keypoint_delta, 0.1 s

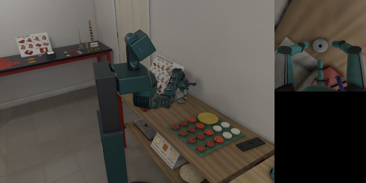R 314 858 1515, 0 100 0, -72 0 -69, 76, tips 0 -46 152, 40 23 152, -40 23 153. Base. Camera 906, -2 46 89, 100 5 0

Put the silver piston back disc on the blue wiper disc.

R500507500503500503497500497t500500500i500500500m500500500 B500500500
